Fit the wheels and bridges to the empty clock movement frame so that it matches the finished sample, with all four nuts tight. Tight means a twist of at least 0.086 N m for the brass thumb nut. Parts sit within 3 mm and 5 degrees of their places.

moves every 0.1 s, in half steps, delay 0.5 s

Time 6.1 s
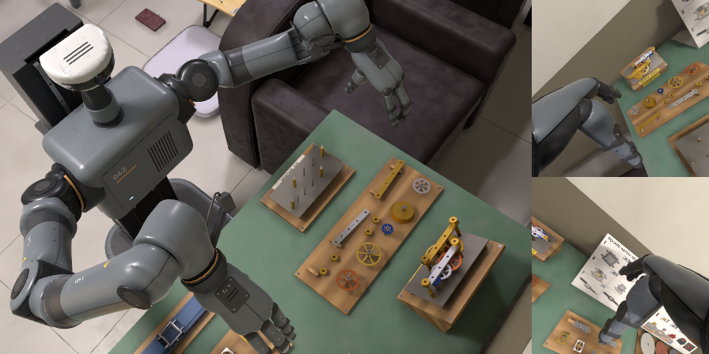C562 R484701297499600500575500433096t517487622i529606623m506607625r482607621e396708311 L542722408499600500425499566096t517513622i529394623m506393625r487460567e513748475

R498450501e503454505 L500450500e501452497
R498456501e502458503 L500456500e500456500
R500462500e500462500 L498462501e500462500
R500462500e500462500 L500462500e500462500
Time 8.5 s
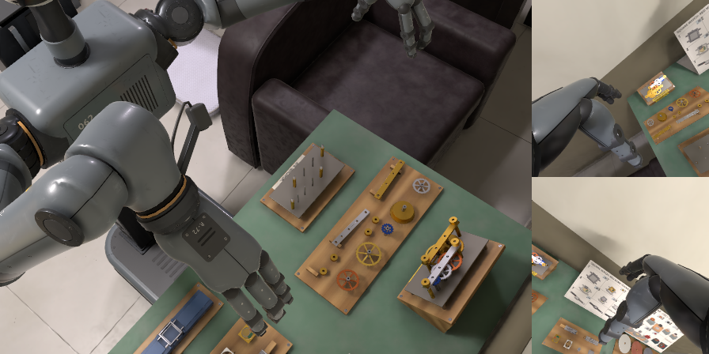C562 R484649297499600500575501433096t517487622i529606623m506607625r482607621e397657312 L542670409499600500425499566096t517513622i529394623m506393625r487460567e513696475

R500460500e499460498 L500460500e500460500
R500458500e499458498 L497458499e500458500
R500458500e499458498 L497456499e500456500
R498456501e500456500 L500456500e500456500
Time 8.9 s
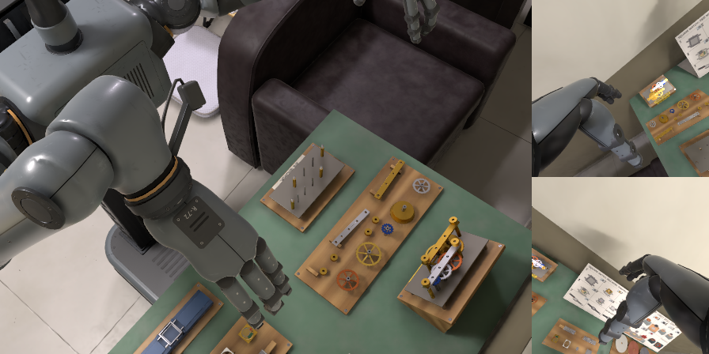C562 R483640297499600500575501433096t517487622i529606623m506607625r482607621e397648312 L542661408499600500425499566096t517513622i529394623m506393625r487460567e513687475

R498456501e500456500 L500456500e500456500
R500456500e500456500 L500456500e500456500
R500458500e500458500 L500458500e500458500
R500460500e499460498 L500462500e499462503
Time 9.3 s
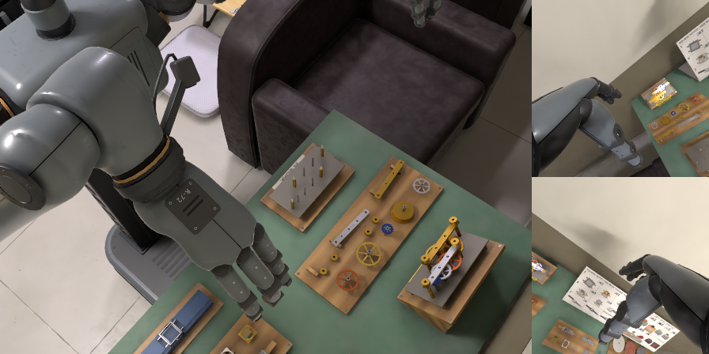C562 R484631297499600500575500433096t517487622i529606623m506607625r482607621e397639312 L542652408499600500425500566096t517513622i529394623m506393625r487460567e513678475

R500468500e497464495 L498468501e499466505
R499476498e497472495 L498476501e499474503
R500484500e499482498 L500484500e500484500
R500490500 L500492500e500492500
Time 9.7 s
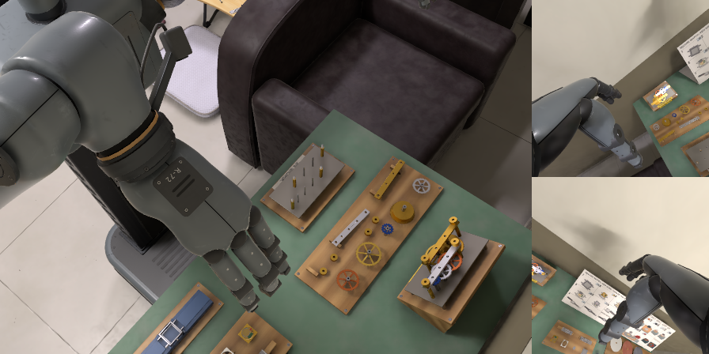C562 R484622297499600500575501433096t517487622i529606623m506607625r482607621e397630312 L542642408499600500425499566096t517513622i529394623m506393625r487460567e513669475

R500496500
L500498500
hold
hold
